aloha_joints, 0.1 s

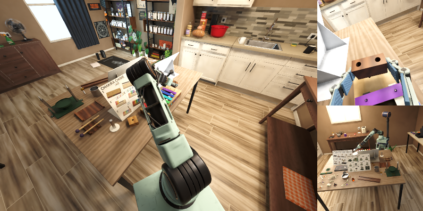R joints -4 59 -35 79 -42 17 -83, 706 -366 938, 39 -70 -60, -90 -44 -7, 83. Torso joints 355. Base. Camera -6 101 1493, 64 -29 -71, -42 -91 0
[-0.077, 1.033, -0.617, 1.374, -0.733, 0.290, -1.440, 0.60, 0.355, 0.000, 0.000, 0.000]

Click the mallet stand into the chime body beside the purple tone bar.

[-0.088, 1.091, -0.645, 1.361, -0.775, 0.248, -1.450, 0.53, 0.355, 0.000, 0.000, 0.000]
